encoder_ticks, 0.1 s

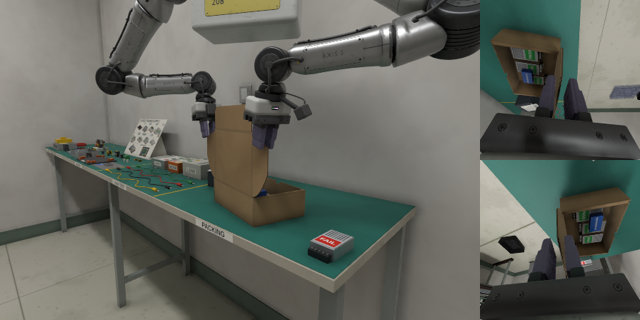R joints -9 48 -101 138 -28 -84 53, -28 -145 231, 17 15 -97, -70 71 -1, 17. L joints 44 37 -101 127 46 -74 -42, 211 89 230, -16 -16 -97, 68 -73 0, 17. Torso joints 672. Base. Camera 838 205 292, -95 -26 -16, -27 96 0
1951,2599,896,3618,1734,1095,2655,17,2546,2474,902,3491,2566,1204,1566,17,672,0,0,2048

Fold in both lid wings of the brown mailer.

1955,2592,904,3595,1745,1112,2658,0,2534,2469,898,3472,2554,1217,1564,0,672,0,0,2048
